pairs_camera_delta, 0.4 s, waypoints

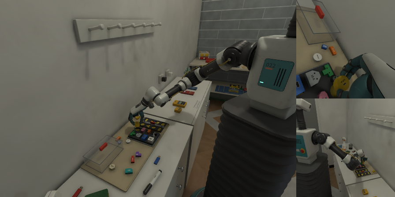R -73 157 982, 1 89 45, -100 5 -7, 28, tips 15 25 124, 25 67 125, 6 68 125, -11 42 56, -22 42 51. Base. Camera 1487, -3 -89 -45

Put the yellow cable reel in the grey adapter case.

position x=+3 y=+23 z=+29 rotation rx=-0.1 ry=-0.3 rz=-0.1 grip=-15 thumb thumb_x=+2 thumb_y=+15 thumb_z=-3 index index_x=-1 index_y=-8 index_z=-2 middle middle_x=+0 middle_y=-7 middle_z=-3 ring ring_x=+0 ring_y=+0 ring_z=+0 little little_x=+1 little_y=-1 little_z=+0 | base forward=+0 left=+0 turn_left=+0.0
